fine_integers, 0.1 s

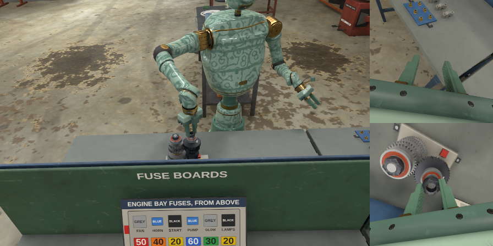R 474 -490 239, 0 1 -100, -28 96 1, 29. L 429 333 128, 74 36 -57, 45 -89 2, 45. Base. Camera 1369 -845 1018, -75 27 -60, 38 93 -5
47363,-49041,23884,4419,-31081,-85,2930,42854,33317,12779,-25512,-6211,-13380,4478,0,0,0

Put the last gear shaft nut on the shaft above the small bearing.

47781,-49016,24046,-2969,-31364,21,1946,42976,33327,12698,-25519,-6213,-13361,4478,10,-5,0
